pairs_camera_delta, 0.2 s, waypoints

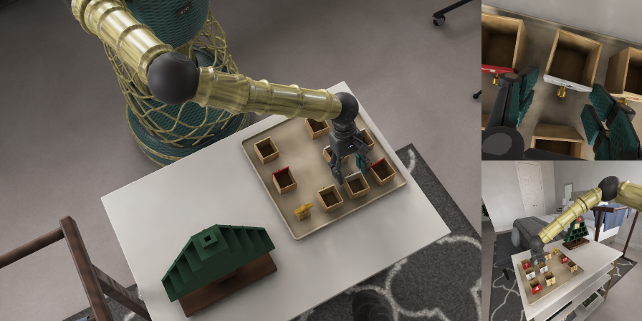R 320 30 1561, 22 73 64, -92 37 -11, 66. Base. Camera 1491, -6 -41 -91

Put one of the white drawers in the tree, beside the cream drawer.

position x=+0 y=+0 z=+0 grip=-17 | base forward=+0 left=+0 turn_left=+0.0
